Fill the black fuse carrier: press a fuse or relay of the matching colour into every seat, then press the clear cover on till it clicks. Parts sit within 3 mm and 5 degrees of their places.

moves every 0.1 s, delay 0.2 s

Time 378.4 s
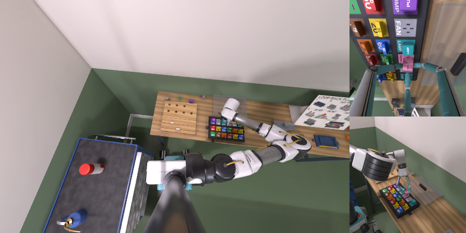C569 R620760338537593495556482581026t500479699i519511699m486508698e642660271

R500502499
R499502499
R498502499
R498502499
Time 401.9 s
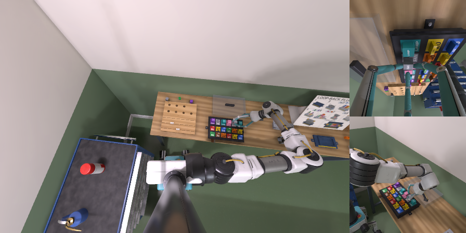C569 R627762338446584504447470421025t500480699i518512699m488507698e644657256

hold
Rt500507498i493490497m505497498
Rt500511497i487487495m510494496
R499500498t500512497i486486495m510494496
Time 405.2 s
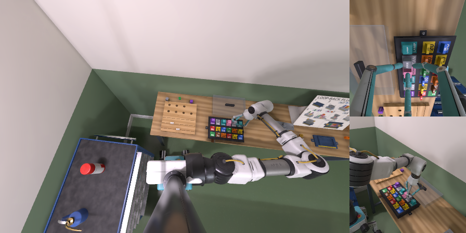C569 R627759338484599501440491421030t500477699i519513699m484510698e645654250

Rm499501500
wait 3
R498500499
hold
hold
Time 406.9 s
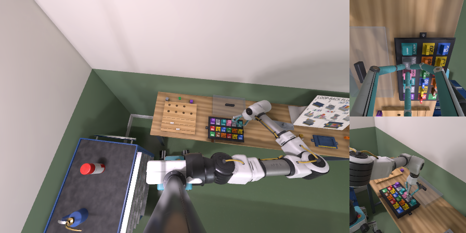C569 R628759337487599502440493420016t500486699i512507699m487507699e645654250

R500508499t500495502i505503502m494503503
R500510499i504502502
R499513498t500493502m495503502
R499515497t500493503i507504503
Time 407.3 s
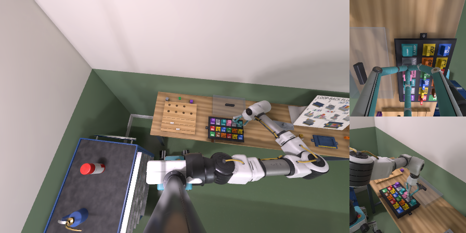C569 R628760338487599502440494420002t500493698i506504697m493504697e645654250

R498515498t500492503i508505503
Rt500491504i509506504
Rt500489504i510505504
Rt500487505i511505505
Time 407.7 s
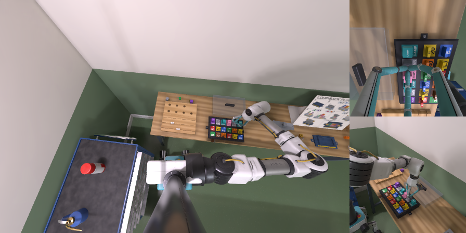C568 R630762338488599503440495420006t500493697i506504697m489506699e646654252

Rt500486505i512506505
Rt500485506i513506506
R498505498t500496504i504501504m503498500
R499494499t500507498i488493496m518490493
R487487504500500500500t500523489i470482483m536479481
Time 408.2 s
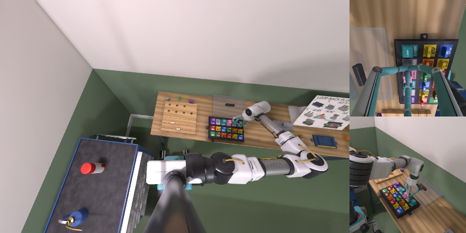C568 R630762339488599503440495420006t500493697i506504697m489506699e646654252

R465483514501501500500t500530485i463479477m538478477
R442482523501501500500t500496502i504503502m496503502
R427488529t500495503
R443493523500501500500m496502502
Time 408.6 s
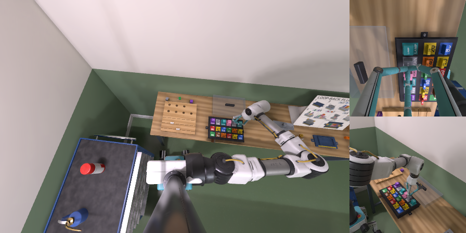C569 R626759339487599503440494420000t500496696i504502697m497502697e644654251

R466497513
hold
hold
hold
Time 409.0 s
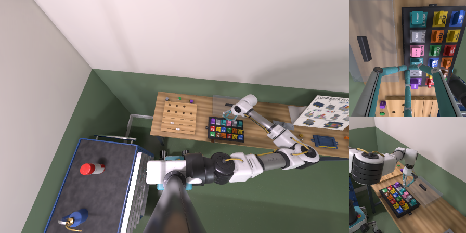C569 R607757346488599503439495421005t500491699i508505699m492504699e644658260

R495489501
R488481504
R467481513500501500500
R445490521
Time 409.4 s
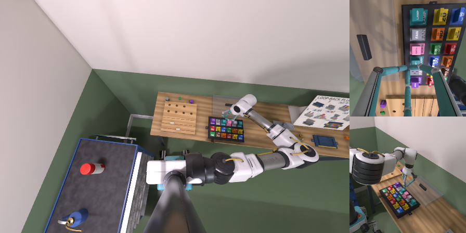C569 R606755347487599503439495421005t500491699i508505699m492504699e644658261

R427498530500502500500
R419501534500502501500
R416501534e476524562
R416501534500502501500e470522564
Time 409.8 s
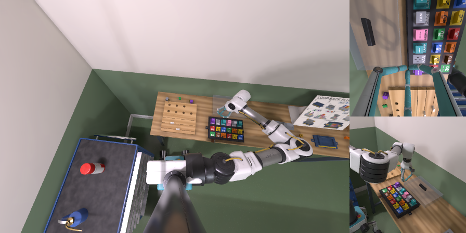C569 R589752355487599503438494422005t500491699i508505699m492504699e640664275

R416501534
R416501534500502501500
R415501534
R416501534501502501500
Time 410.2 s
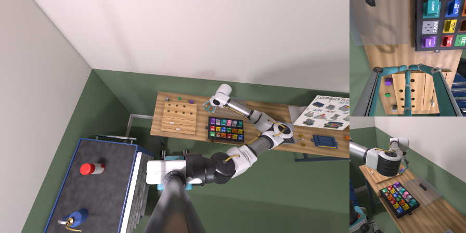C569 R566753365486599503436493423005t500491699i508505699m492504699e632670292

R416501534501502501500e445515556
R416501534501502501500
R416501534501502501500
R416501534501502501500
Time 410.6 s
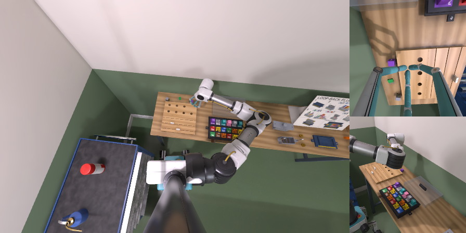C569 R539754376486599503435493424005t500491699i508505699m492504699e616677312

R416502534500502501500
R416501534500502501500
R418501533501502501500e423501532
R423502531501502501500
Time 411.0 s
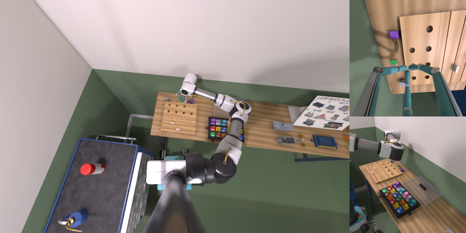C569 R512755388485599503434492426005t500491699i508505699m492504699e594680328

R440507523
R460512514501501501500
R481511506
hold
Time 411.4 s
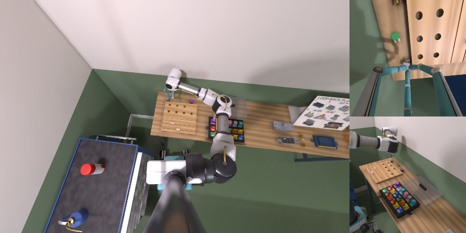C569 R486756399484599503432491427005t500491699i508505699m492504699e567681337

hold
hold
R499499499
hold
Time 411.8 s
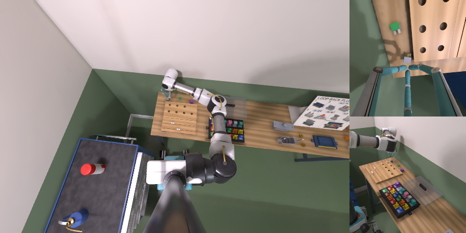C569 R484759400483599504432491427005t500491699i508505699m492504699e566682337

R499504499
R498513499
R498523499
R498529499
R499528499
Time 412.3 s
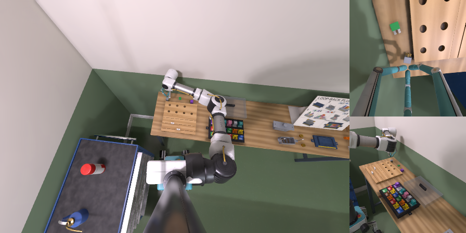C569 R483761400483599504432491427005t500491699i508505699m492504699e564684337

R500523499
R500515501
R500507504
R499503506
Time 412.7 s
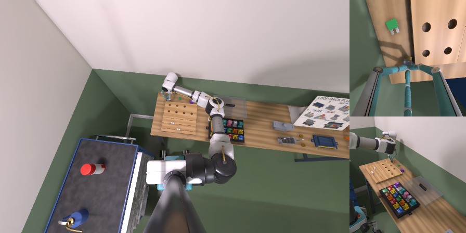C569 R483770400483599504432491427005t500491699i508505699m492504699e563687336

R500503508
R500502510i501499501
R501502510t500497501
R501502508t500496502i502499502
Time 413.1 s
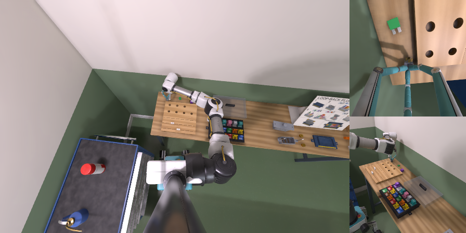C569 R483771403483598504432491427003t500493698i507505698m492504699e561687337

R501501505
R500497501t500495502i503500502
R500492500
R500489499i504501501
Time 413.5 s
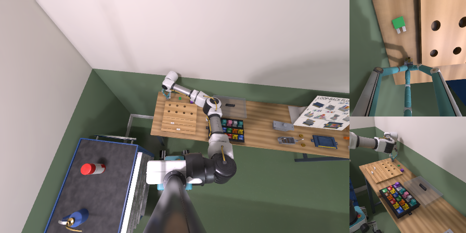C569 R484771406483598504432491427003t500492699i506504699m492504699e559687337

Ri502501500
Rt500502499i500500499
Ri498500499
hold
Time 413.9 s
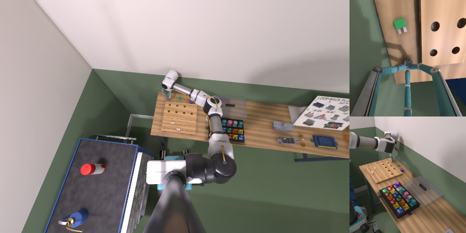C569 R484768406483599504432491427008t500488700i510504700m492504699e560686337

Rt500501500
R499497499500501500500t500497500i503502500m497502500
R497488499500504500500t500492500i508505500m492505500
R494480500500507500500t500487500i512507500m488507500e499490504
R491484501500512500500t500485500i513508500m487508500e495492503
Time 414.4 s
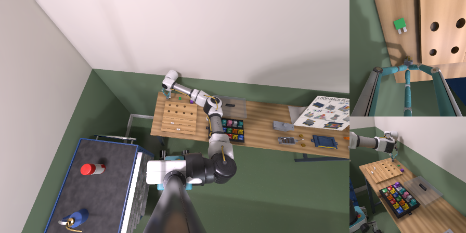C569 R484768406483599504432491427007t500490700i508505699m492505699e560686337

R489495501500514500500t500490500i509505500m491505500
R490502501500511500500
hold
hold
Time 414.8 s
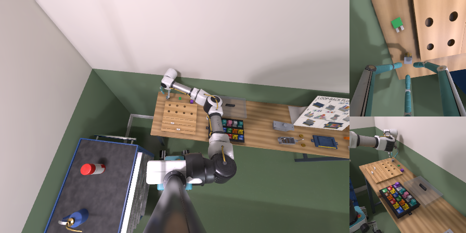C569 R481764406484598506423491437042t500472700i524514699m476514699e558684338

R500499499500501500500
hold
hold
R499506499501499500500
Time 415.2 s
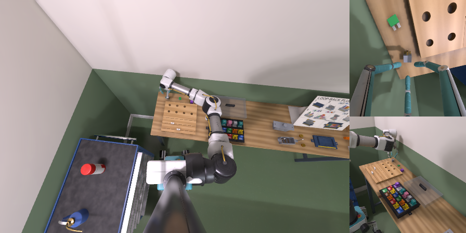C569 R480765407484598507421491439043t500472700i524514699m476514699e558684338

R499513499501498500500
R500520499
R499522499500498500500
R499521499
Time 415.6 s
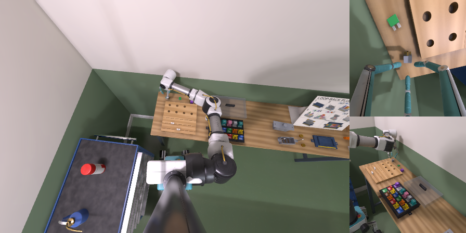C569 R481767407484598507421491439043t500472700i524514699m476514699e558685337

R499518499
R499512498
hold
hold
